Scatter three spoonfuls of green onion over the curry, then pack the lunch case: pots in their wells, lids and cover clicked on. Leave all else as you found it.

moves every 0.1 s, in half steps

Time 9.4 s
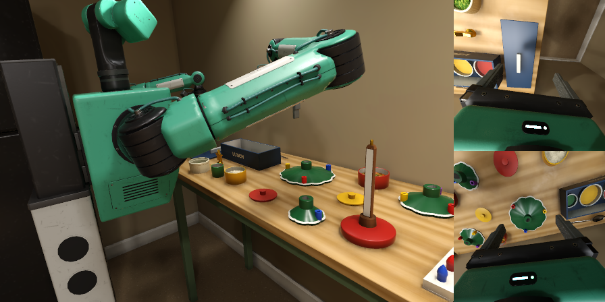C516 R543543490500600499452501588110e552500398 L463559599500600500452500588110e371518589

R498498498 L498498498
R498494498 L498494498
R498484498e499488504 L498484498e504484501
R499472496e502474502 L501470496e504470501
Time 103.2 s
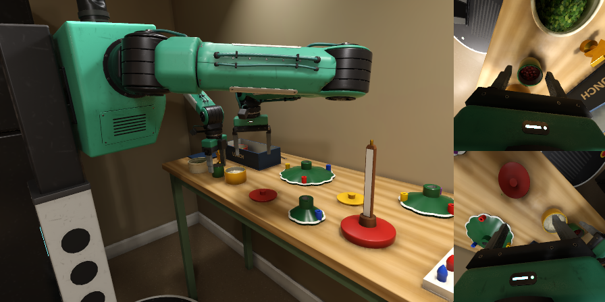C516 R513571479500600500401500516096e554507396 L480594515500600500556500583074e434495584

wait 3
L498498500500500500496
hold
hold
L500486502
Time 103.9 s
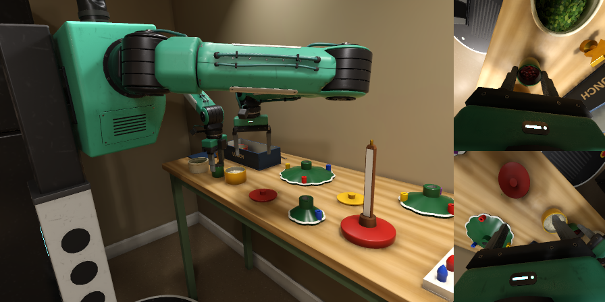C516 R513571479500600500401500516096e554507396 L480594515500600500556500583050e434495584

L505472503
L526454512e503468496
L549442520
L568434527
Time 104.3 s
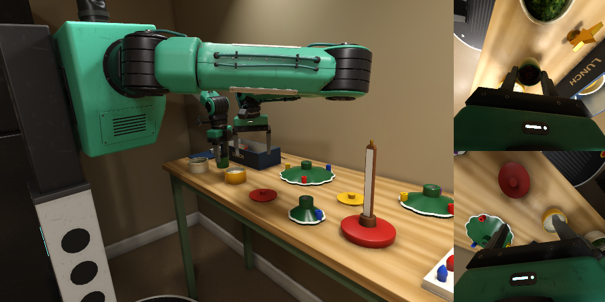C516 R513571479500600500401500516096e554507396 L488584518500600500556500583050e434489584

L577432531
L585438534
L590450537e524486481
L596470539e534498474
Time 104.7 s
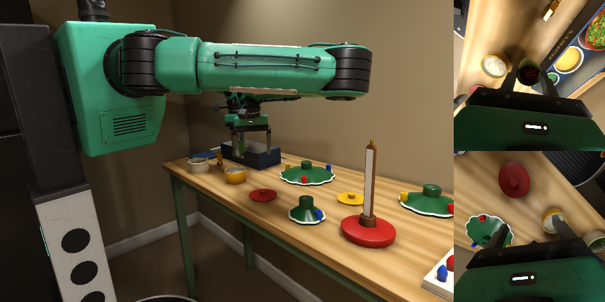C516 R513571479500600500401500516096e554507396 L507572526500600500556501583050e437485581

L600484539e541510468
L594496538e544518464
L585500534
L558502524
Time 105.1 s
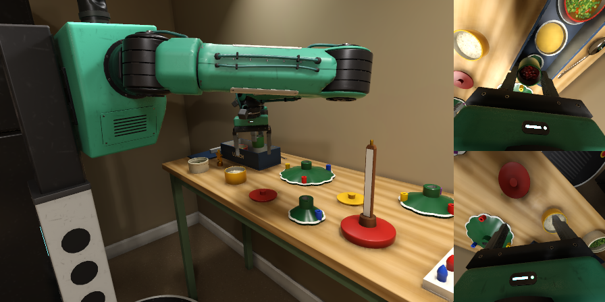C516 R514571479500600500401500516096e554507396 L526572533499600499556501583050e446487574

L532504515
L513502507
hold
L498500500
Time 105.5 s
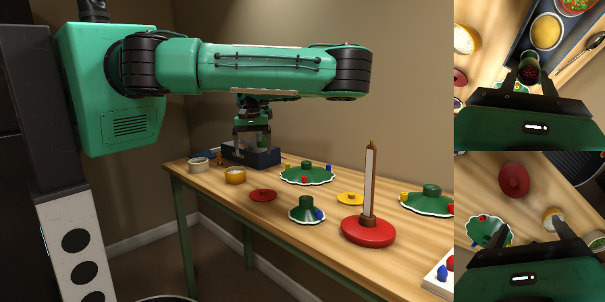C516 R513571479500600500401500516096e554507396 L529572534500600500556500583050e448489572

hold
hold
hold
L500512500
L502530500500498500500
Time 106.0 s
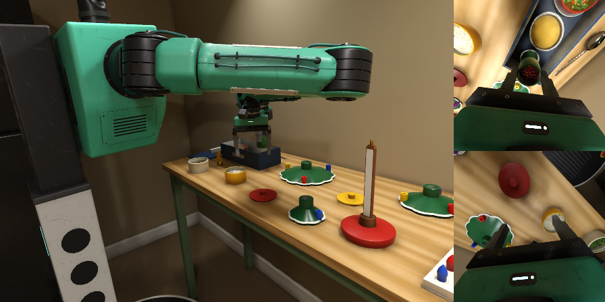C516 R513571479500600500401500516096e554507396 L529573534500600500556500583050e448490572

L502556500
L500572500e513540486
Re500502500 L498568500
L498548500
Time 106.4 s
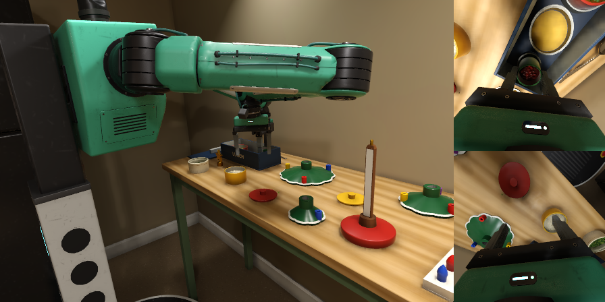C516 R514571479500600500401500516096e554507396 L530587534500600500556500583050e451497570

L496536499
L496524501
L496514501
hold
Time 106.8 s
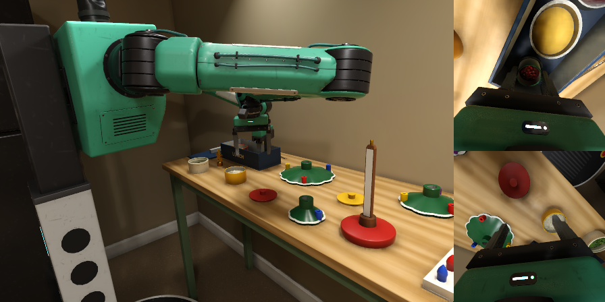C516 R513571479500600500401500516096e554507396 L530592534500600500556500583050e451501569

hold
hold
R506498491 L498506502500500500510
R517498477 L498504502500500500507
R533498458 L498492502
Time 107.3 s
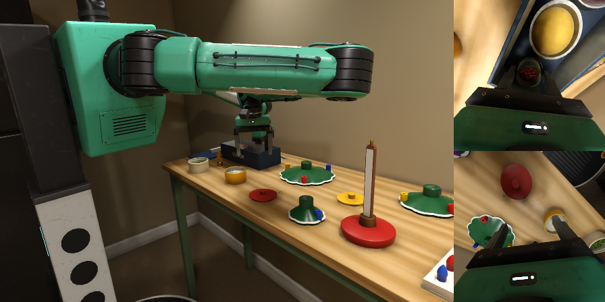C516 R515571477500600500401500516096e554507393 L530593534500600500556500583056e451501569

R545498440 L498466500
R549496431 L496436497e494462507
R549496433 L493418494500500500540e494452509
R537498449 L481424484500496500540e492454509
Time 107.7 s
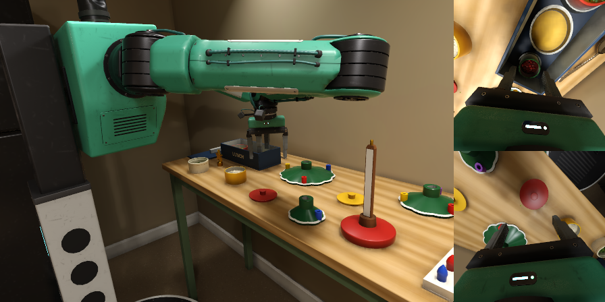C516 R526571464500600501401500516096e551505375 L530582534500600500556500583066e450494571

R523500468 L468446469500490500537
R509500488 L451474449500486500500
L436496434500482500500
L428508424500480500500e500488498
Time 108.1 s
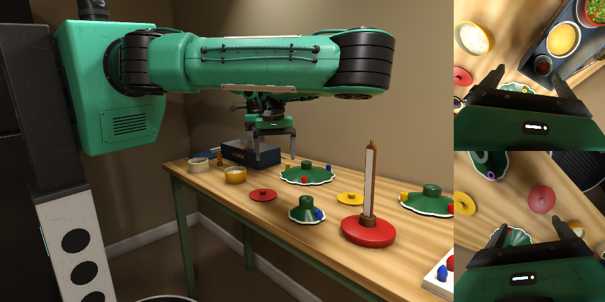C516 R529571460500600500401500515096e549504369 L521575524500600500548500588103e447488573

R498498500 L428510424500478500500e506488493
L428510424500478500500e508494491
L430512424500480500500e510500490
L431518428500480500500e515506485
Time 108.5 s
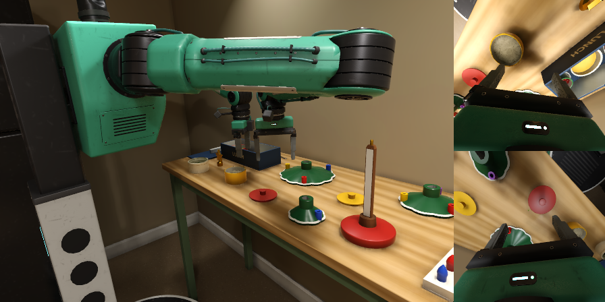C516 R529571459500600500401500516096e549504369 L506578508500600501533499594103e448486571

L438520434498482502500e515510485
L453516451498486502500
L470512469500492500500
L484504487500496500500
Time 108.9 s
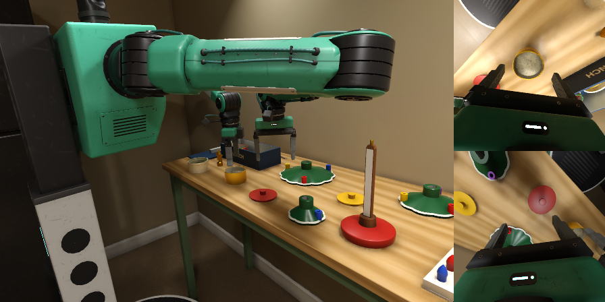C516 R529571460500600500401500516096e549504369 L497581497500600500524500597103e451487569

hold
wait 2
L498498500
hold
hold
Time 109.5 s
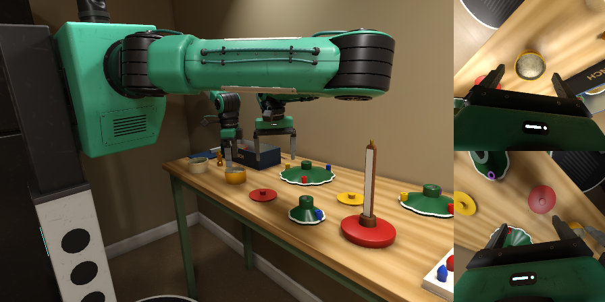C516 R529571460500600500401500516096e549504369 L496582497500600500523500597103e451488569

hold
L504508503
L509520504
L508538502
L502552500
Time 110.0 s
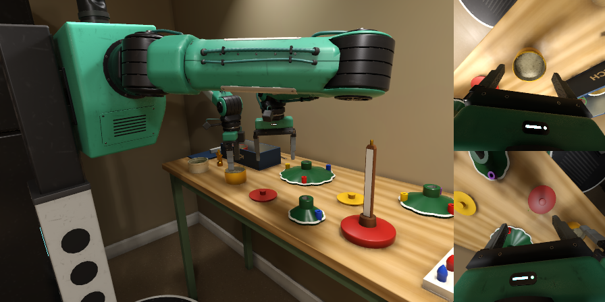C516 R529571460500600500401500516096e549504369 L498586497500600500523500597103e452491568

L498548500
L498532500
L496514501
L496504501
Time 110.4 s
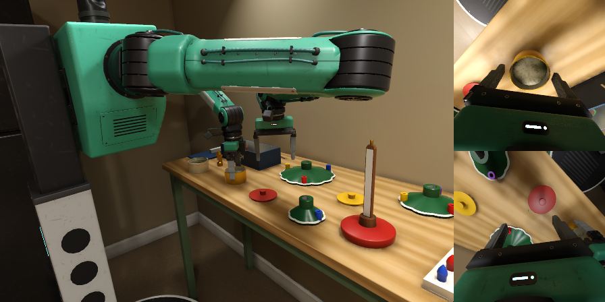C516 R529571460500600500401500516096e549504369 L498594497500600500523500597103e453496567

hold
L498498500500500500474
hold
hold
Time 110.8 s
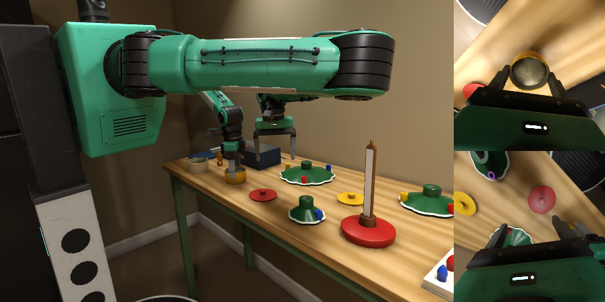C516 R529571460500600500401500516096e549504369 L498594497500600500523500597081e453496567

hold
hold
L498498500500500498494
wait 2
L498488502
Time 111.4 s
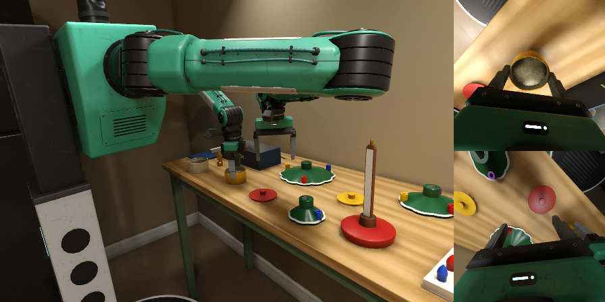C516 R529571460500600500401500516096e549504369 L498594497500600500523500597082e453496567

L499474506e495480505
Re502496502 L505454524e487468516
L513440544e477462524
L520432561e467460532
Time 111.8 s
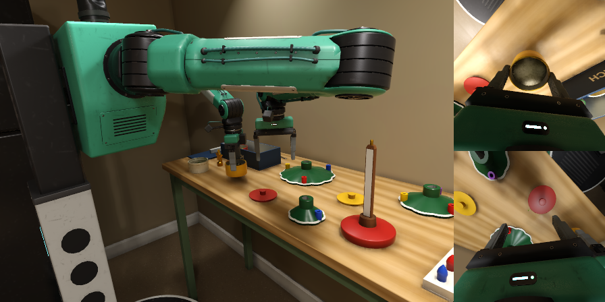C516 R529571460500600500401500516096e549504369 L499588500500600501523499597082e450490570

L526428573e460460537
L528436581e463468531
L529448588e463476529
L531468594500500500500e466490528
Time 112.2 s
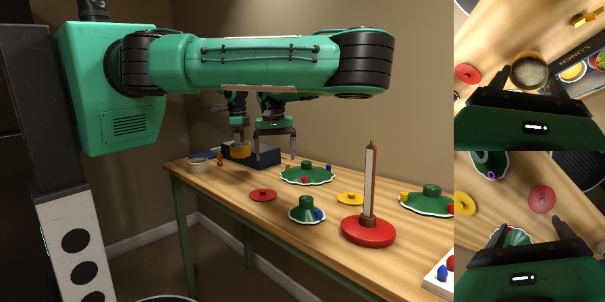C516 R529571460500600500401500516096e549504369 L506573518500600500523500597082e442483577

L533484597e473504523
L534492599e477512520
L532496599e483510515
L530500590
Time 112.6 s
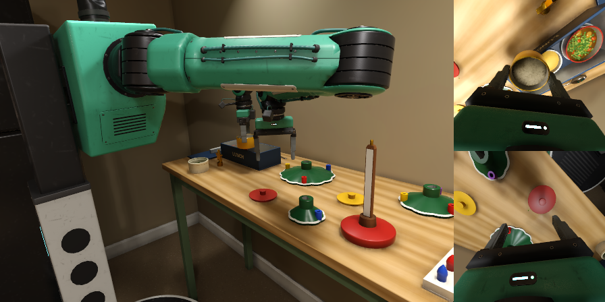C516 R529571460500600500401500516096e549503369 L514571539500600500523500597082e436484582

L526500579
L517500555500498500500
L510502533
L501502515
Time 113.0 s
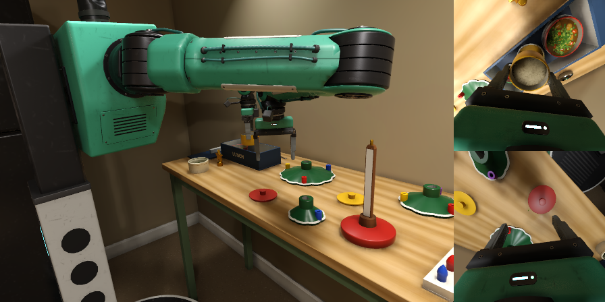C516 R529571460500600500401500516096e549503369 L518572552500600500522500597082e435486583

hold
hold
hold
L498496500
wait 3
L498512500
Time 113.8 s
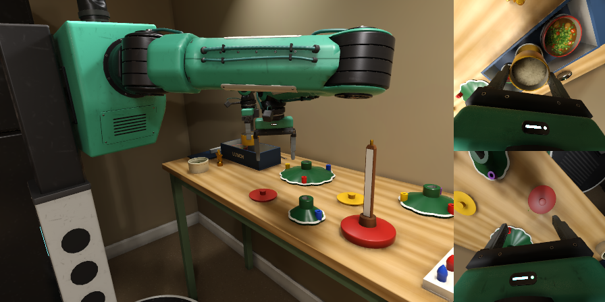C516 R529571460500600500401500516096e549503369 L518572552500600500522500597082e435487583

L498530500500502500500
L498554500e516532491
L498568500e514536491
L496564499
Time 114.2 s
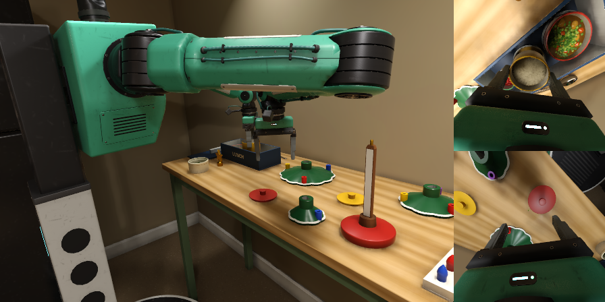C516 R529571460500600500401500516096e549504369 L519583552500600500523500597082e437492582

L496548499
L498532500
L498524500
L496512499
